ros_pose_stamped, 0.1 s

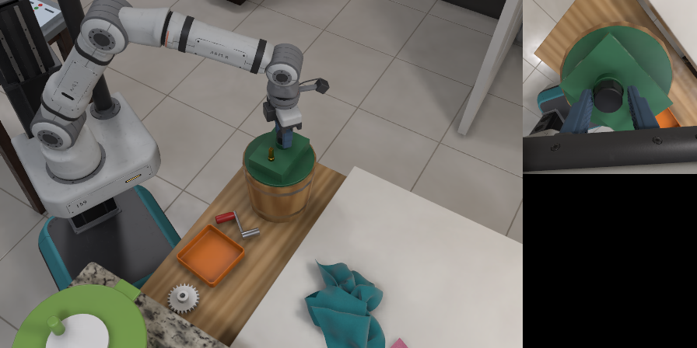R 459 426 244, 0 0 -100, 97 -26 0, 40. Camera 1208 -97 1306, -51 31 -80, 55 84 -2
pose: {position: {x: 0.4588, y: 0.4258, z: 0.2439}, orientation: {x: 0.794, y: 0.608, z: -0.002, w: 0.001}}
gripper: {position: 0.0405}

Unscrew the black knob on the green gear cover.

pose: {position: {x: 0.4589, y: 0.4258, z: 0.2440}, orientation: {x: 0.806, y: 0.592, z: -0.003, w: -0.001}}
